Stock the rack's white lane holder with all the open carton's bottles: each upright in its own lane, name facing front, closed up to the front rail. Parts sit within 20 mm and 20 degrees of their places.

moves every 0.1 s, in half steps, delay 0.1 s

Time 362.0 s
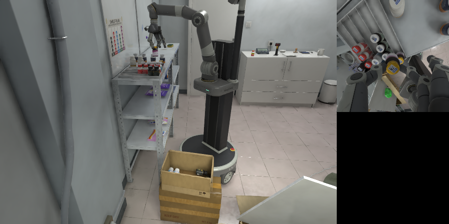C527 R469571692500599486565511575029t500472676i530597676m500525678r470595676e556519656

R497504514502518498500
R500502504
R500500500
hold
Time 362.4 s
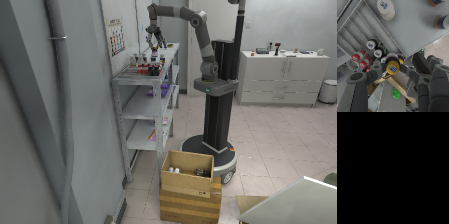C527 R468572694499599487573509568029t500472676i530597676m500525678r470595676e553520654

R500504500
R500524500498502502500
R502546502
R502560504
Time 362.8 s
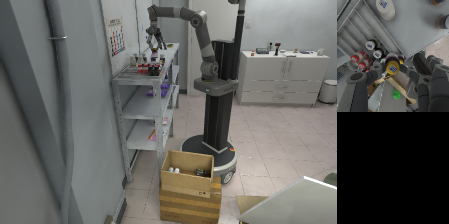C527 R468576694499599486574510567029t500472676i530597676m500525678r470595676e553520654

R500564502
R500562498
R500552500
R502536502500500502500
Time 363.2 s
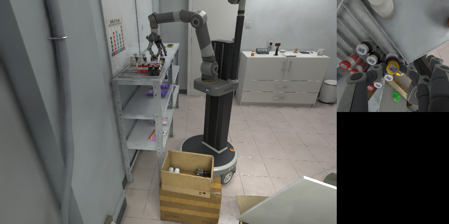C527 R469590694499599486573510567029t500472676i530597676m500525678r470595676e554520652

R500522502
R502514506
R501512510502500500500
R502514506506500498500
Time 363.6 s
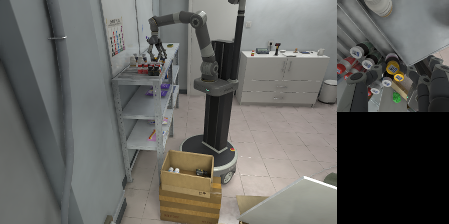C527 R469595695498599486573511567029t500472676i530597676m500525678r470595676e553521652

R502516494512500497500
R502516480520500498500e513502467
R500514474522500498500
R500510480516500497500
